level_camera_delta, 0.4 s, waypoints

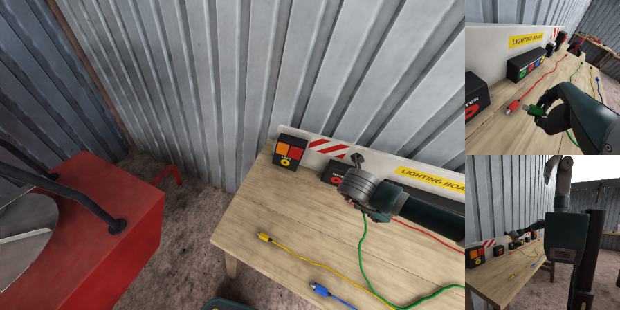R 443 532 269, 13 96 24, 95 -6 -29, 13, tips 15 33 124, 24 62 126, 6 60 124, -10 43 56, -22 41 51. Base. Camera 622, 0 71 70, 100 0 0

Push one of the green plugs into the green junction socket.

R595535480502539516487t503521492i498486495m499492496r500499500l501499500 B500500500
